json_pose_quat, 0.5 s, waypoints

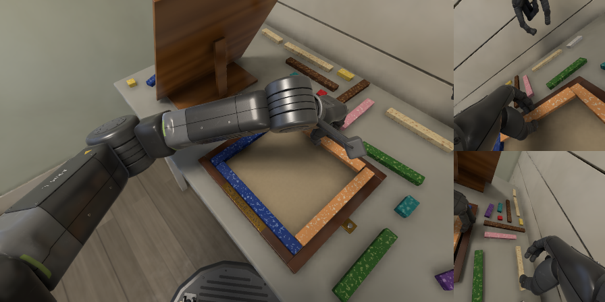R 480 -397 953, 0 0 -100, 98 18 0, 34, tips 14 23 124, 24 71 125, 6 72 125, -10 40 66, -21 39 60. L 476 -174 834, 10 -17 -98, -70 69 -19, 18, tips 15 -30 124, 23 -63 126, 6 -64 126, -10 -43 56, -22 -42 51. Base. Head 6 47. Camera 158 5 1239, 54 7 -84, 10 -99 -2
{"right": {"position": [0.480, -0.397, 0.953], "rotation": [0.001, -0.641, -0.767, 0.001], "gripper": 0.034, "thumb": [0.014, 0.023, 0.124], "index": [0.024, 0.071, 0.125], "middle": [0.006, 0.072, 0.125], "ring": [-0.010, 0.040, 0.066], "little": [-0.021, 0.039, 0.060]}, "left": {"position": [0.476, -0.174, 0.834], "rotation": [0.011, -0.384, 0.918, -0.097], "gripper": 0.018, "thumb": [0.015, -0.030, 0.124], "index": [0.023, -0.063, 0.126], "middle": [0.006, -0.064, 0.126], "ring": [-0.010, -0.043, 0.056], "little": [-0.022, -0.042, 0.051]}, "base": [0.000, 0.000, 0.000], "head": [0.106, 0.821]}

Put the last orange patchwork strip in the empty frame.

{"right": {"position": [0.481, -0.397, 0.953], "rotation": [0.000, -0.641, -0.767, 0.001], "thumb": [0.015, 0.022, 0.124]}, "left": {"position": [0.476, -0.175, 0.827], "rotation": [0.039, -0.381, 0.920, -0.084], "gripper": 0.003, "thumb": [0.016, -0.042, 0.121], "index": [0.022, -0.056, 0.124], "middle": [0.006, -0.059, 0.124], "ring": [-0.010, -0.044, 0.055], "little": [-0.021, -0.041, 0.051]}, "base": [0.000, 0.000, 0.001]}
